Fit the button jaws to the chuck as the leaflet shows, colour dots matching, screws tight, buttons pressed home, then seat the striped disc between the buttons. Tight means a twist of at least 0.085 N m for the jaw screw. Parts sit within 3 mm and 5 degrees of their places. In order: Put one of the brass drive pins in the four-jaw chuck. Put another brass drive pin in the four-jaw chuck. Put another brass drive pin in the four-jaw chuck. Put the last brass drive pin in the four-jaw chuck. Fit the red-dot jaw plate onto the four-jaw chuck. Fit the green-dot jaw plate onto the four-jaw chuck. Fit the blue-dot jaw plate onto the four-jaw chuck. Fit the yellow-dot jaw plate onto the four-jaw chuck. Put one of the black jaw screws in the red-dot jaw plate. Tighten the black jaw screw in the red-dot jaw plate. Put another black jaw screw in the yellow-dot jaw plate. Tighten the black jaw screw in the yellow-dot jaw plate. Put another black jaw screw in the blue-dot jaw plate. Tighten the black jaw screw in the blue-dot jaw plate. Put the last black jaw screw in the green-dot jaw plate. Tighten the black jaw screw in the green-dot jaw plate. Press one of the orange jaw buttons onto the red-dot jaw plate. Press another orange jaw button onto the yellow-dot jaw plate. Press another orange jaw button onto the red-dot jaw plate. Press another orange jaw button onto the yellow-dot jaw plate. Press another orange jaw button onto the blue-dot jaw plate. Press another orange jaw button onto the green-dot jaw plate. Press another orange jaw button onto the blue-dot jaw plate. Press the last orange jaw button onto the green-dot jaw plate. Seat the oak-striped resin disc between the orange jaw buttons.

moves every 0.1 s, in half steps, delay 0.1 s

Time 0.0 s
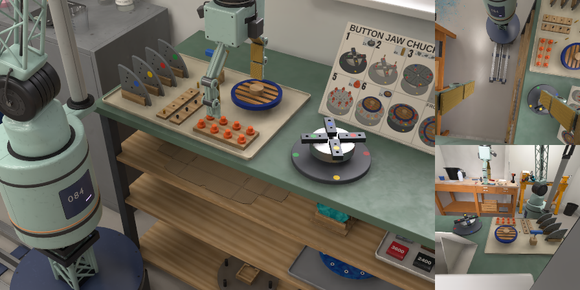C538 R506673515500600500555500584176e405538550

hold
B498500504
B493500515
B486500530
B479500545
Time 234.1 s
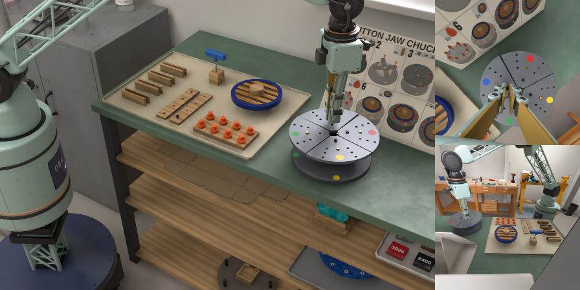C538 R575723565500600495515495401007e464597577

R500502500500502500510
R502502499500502500508
hold
hold
R497498499501482502500
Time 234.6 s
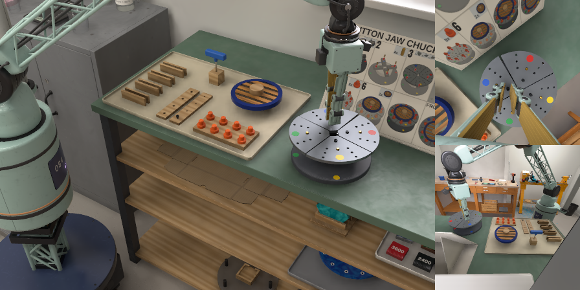C538 R575723565500600495514495401016e464598577

R497500499501450502500
R497500499501424502500
R497500499499416504500
R497500497499416504500
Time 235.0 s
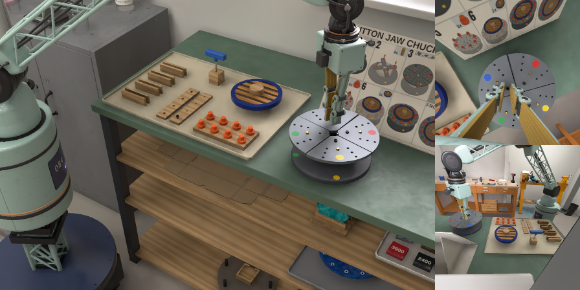C538 R575723564500600496543496410016e464597577

R499502498499416504500
R499500498501416504500
R500500500501414504500
R500502500499414504500
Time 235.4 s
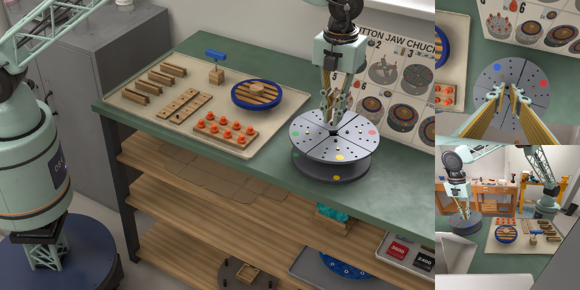C538 R574723564500600496587498451016e464597577

R500500500499412503500
R501500502499414504500
R499498498501414504500
R500502500501414504500
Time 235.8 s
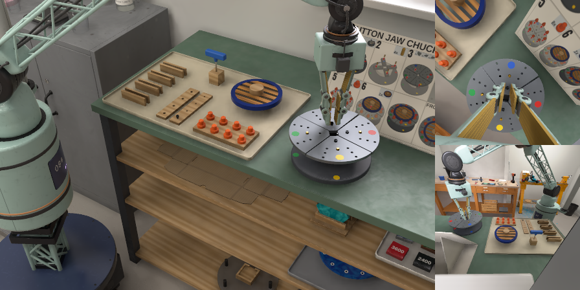C538 R574723564500600496599500511016e464597577

R499502498499412504500
R501500502499414504500
R501500502499414504500
R500500500501414504500
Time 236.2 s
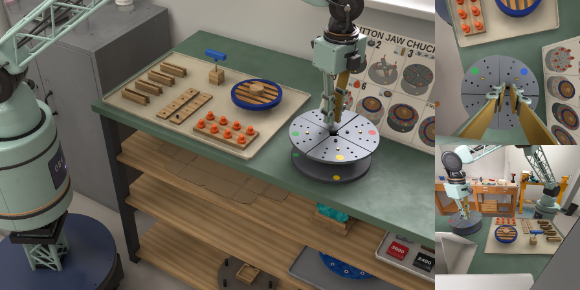C538 R574723564500600496574503567016e464597577

R500500500501414504500
R499500498499412503500
R500498500499412503500
R500498500499414504500
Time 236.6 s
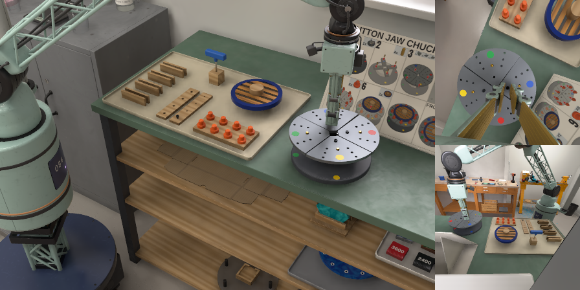C538 R574723564500600496521504598016e464597577

R500500500499414504500
R500502500501414504500
R500500500501414504500
R500500500499414504500
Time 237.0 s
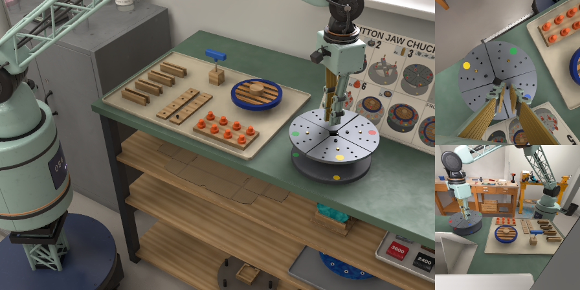C538 R574723564500600496459504591016e464597577

R500500500499414504500
R500498500499412503500
R500502500501414504500
R498500501501414504500
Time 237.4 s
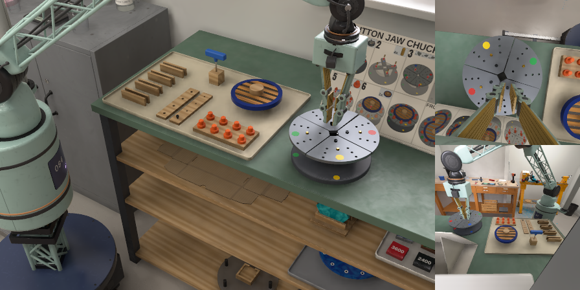C538 R574723564500600496414502550016e464597577

R500500500499414504500
R500500500499414503500
R501500502499412503500
R499500498501412504500
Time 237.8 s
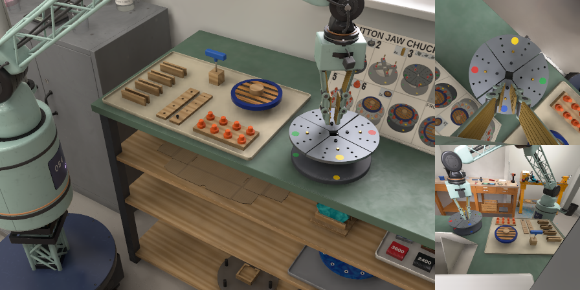C538 R574723564500600495400499491016e464597577

R500500500501414504500
R502502499499414504500
R500500500499414504500
R500500500499414504500
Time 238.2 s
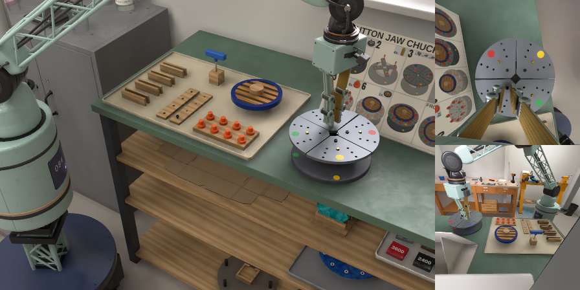C538 R574723564500600496425497434016e464597577

R499500498501416504500
R500500500501442502500
R500500500500474500500
hold
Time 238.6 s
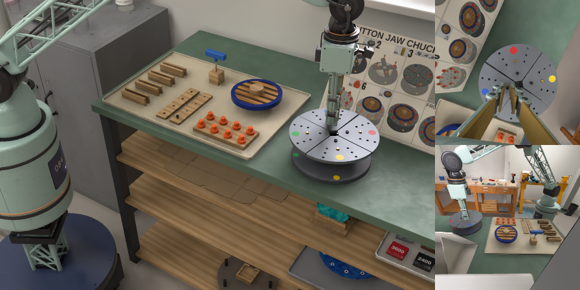C538 R574723564500600496471496404016e464597577

hold
R500500500500502500484
hold
hold
hold
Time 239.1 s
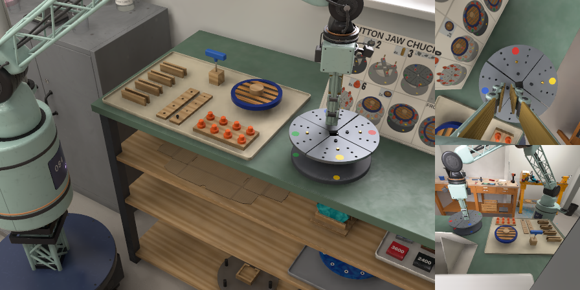C538 R574723564500600495473496404016e464597577

hold
hold
R500500500500502500500
R500500500500528500500
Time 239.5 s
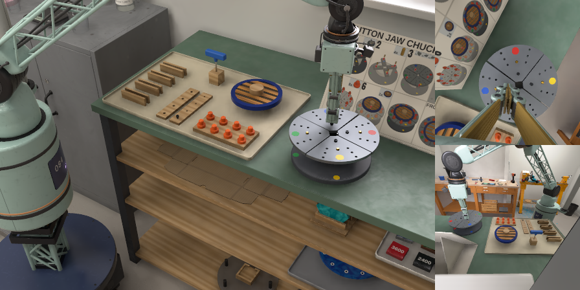C538 R574723564500600495473496404000e464597577

R500500500499562498500
R500500500501582496500
R500498500501586496500
R499498498501588496500
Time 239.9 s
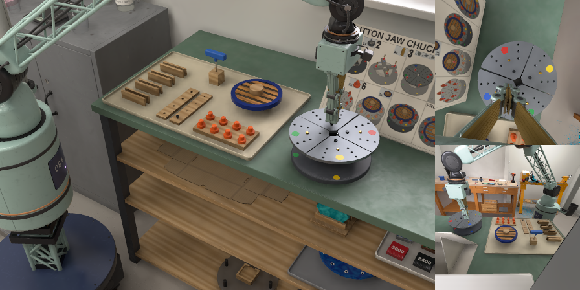C538 R574723564500600495441496419000e464597577

R500500500501588496500
R500500500501588496500
R500500500499586498500
R500502500499586498500
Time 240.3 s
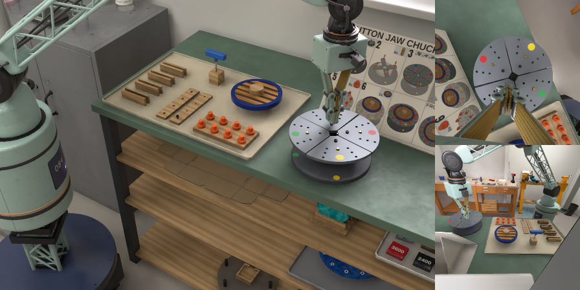C538 R574723564500600496405499470000e464597577

R500502500501586496500
R500500500501588496500
R500500500501588496500
R500502500501588497500
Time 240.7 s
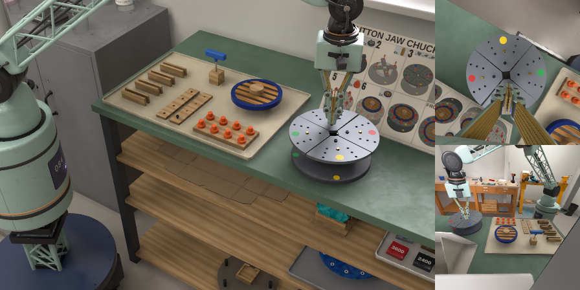C538 R574723564500600496405501531000e464597577

R500500500501586496500
R500500500499586496500
R500500500499586496500
R500500500501586497500
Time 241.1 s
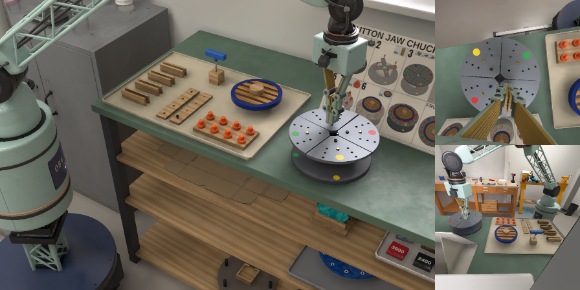C538 R574723564500600496441504581000e464597577

R500500500501586496500
R500500500501586496500
R500500500501584496500
R499500498501584497500
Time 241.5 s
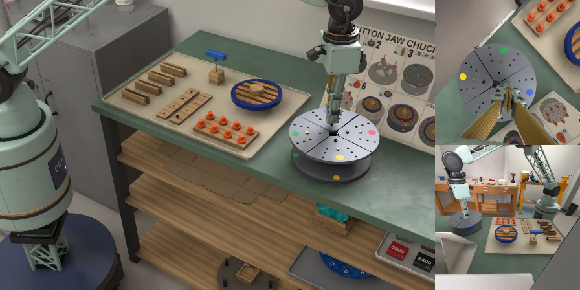C538 R574723564501600496499504600000e464597577

R500500500501584497500
R501500502501584496500
R500500500499582496500
R500500500499584496500
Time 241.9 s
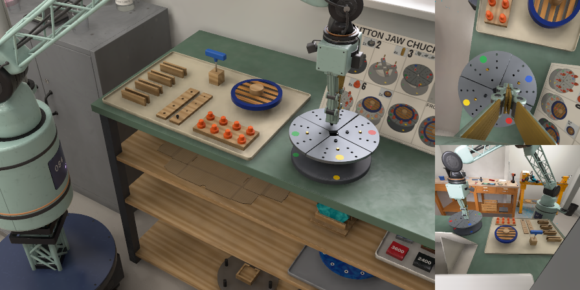C538 R574723564501600496556503583000e464597577

R500500500501584497500
R498500501501582497500
R500500500501582496500
R500500500501584496500
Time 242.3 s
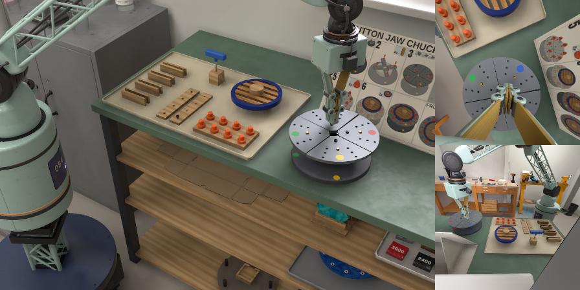C538 R574723564500600496593501537000e464597577

R500500500501584496500
R500500500501584496500
R500500500499582498500
R500500500499584498500
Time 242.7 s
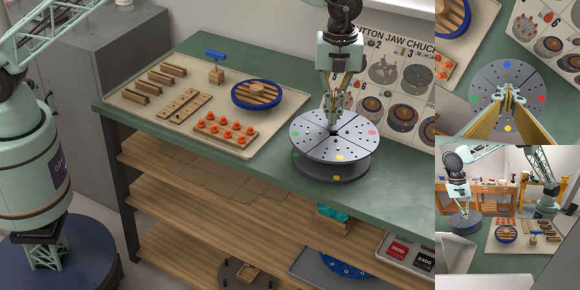C538 R574723564501600496597498477000e464597577

R500502500501584496500
R500500500501584496500
R500498500501584496500
R502502499501584496500
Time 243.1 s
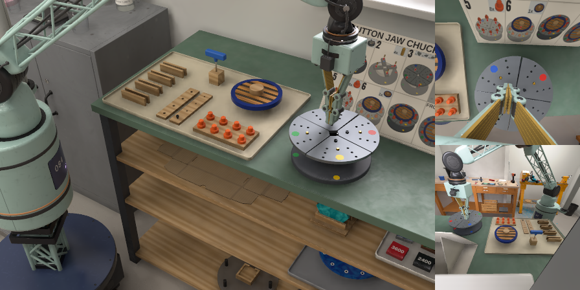C538 R574723564501600495567496426000e464597577

R500502500499584496500
R500500500499564498500
R500500500500532500500
hold
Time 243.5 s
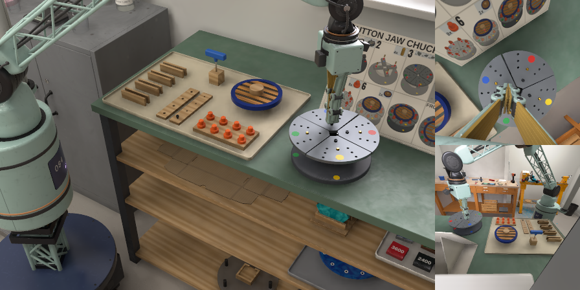C538 R574724564500600495518495402000e464597577

R500500500
R501500502500498500520
R500500500500478500500
R500498500501446502500
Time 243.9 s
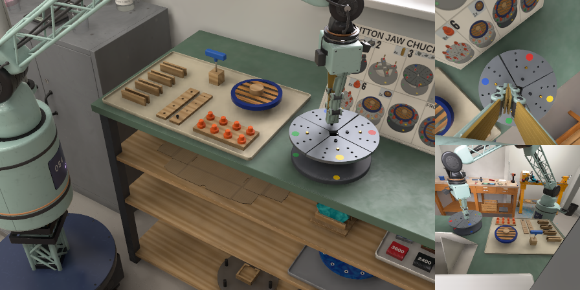C538 R574723564500600495514495401000e464597577

R500498500501422504500
R500498500499412504500
R500500500499412503500
R500498500499414503500
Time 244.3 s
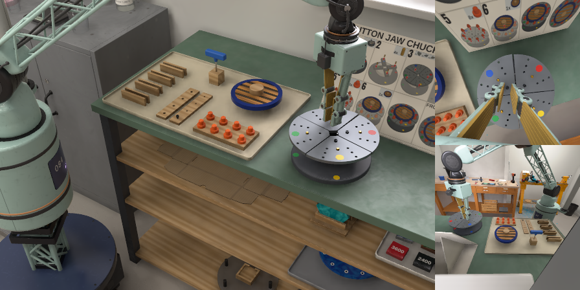C538 R574723564500600495559496419020e464597577

R500498500499414504500
R500500500499412504500
R500500500501414504500
R500500500501414504500
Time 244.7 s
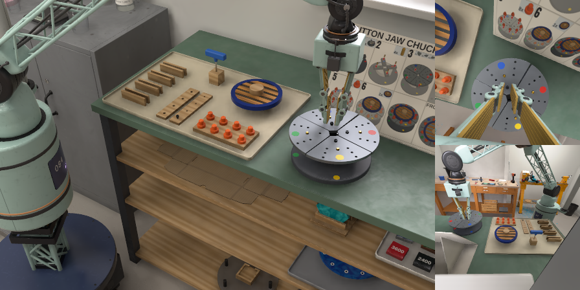C538 R574723564501600495595498469020e464597577

R500500500499414504500
R500500500499414504500
R500500500499414504500
R499500498499412504500
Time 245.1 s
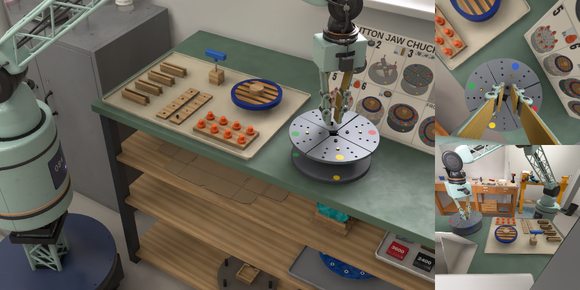C538 R574723564501600496596501529020e464597577

R500502500499412504500
R500500500499414504500
R500500500501414504500
R500500500501414504500
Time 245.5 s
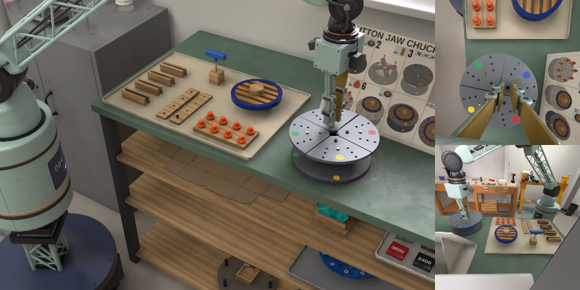C538 R574723564500600496560503580020e464597577

R500500500499414503500
R501500502499414503500
R498498501499414504500
R499500498499414504500
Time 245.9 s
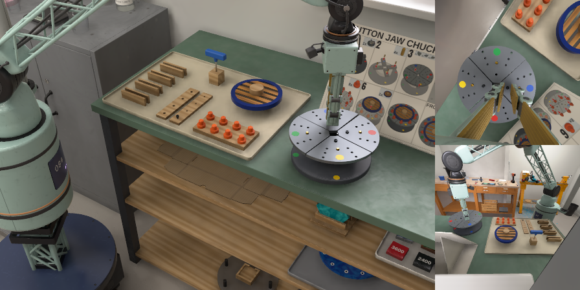C538 R574723564501600496502504600020e464597577

R500502500499414504500
R500500500499414504500
R500500500501412504500
R500500500501412504500
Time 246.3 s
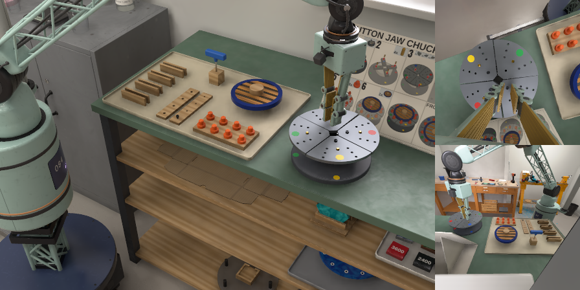C538 R574723564500600496444504582020e464597577

R500500500499414504500
R501500502499414503500
R500500500499414503500
R499498498499414504500
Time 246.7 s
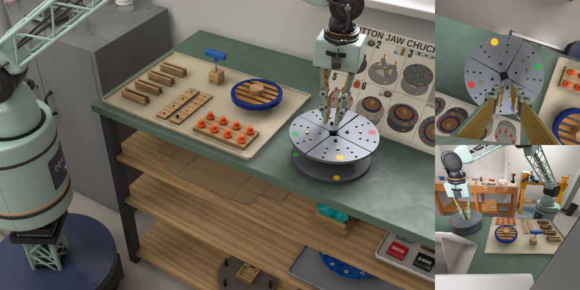C538 R574723564500600496406501533020e464597577

R500500500499414504500
R500502500501414504500
R500500500501414504500
R502500499499414504500
